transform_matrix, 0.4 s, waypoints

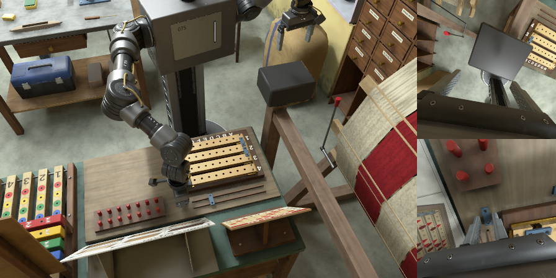R 637 -296 35, 0 0 -100, -99 17 0, 26. L 409 264 395, 0 0 -100, -2 -100 0, 110. Base. Camera 1230 -436 1129, -58 25 -78, 42 91 -2
right matrix: -0.167 -0.986 0.000 0.637 -0.986 0.167 0.002 -0.296 -0.002 0.001 -1.000 0.035; gripper: 0.026
left matrix: 1.000 -0.017 0.001 0.409 -0.017 -1.000 -0.001 0.264 0.001 0.001 -1.000 0.395; gripper: 0.110
base: 0.000 0.000 0.000

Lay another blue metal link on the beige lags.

right matrix: -0.159 -0.987 -0.001 0.636 -0.987 0.159 0.002 -0.296 -0.002 0.001 -1.000 0.024
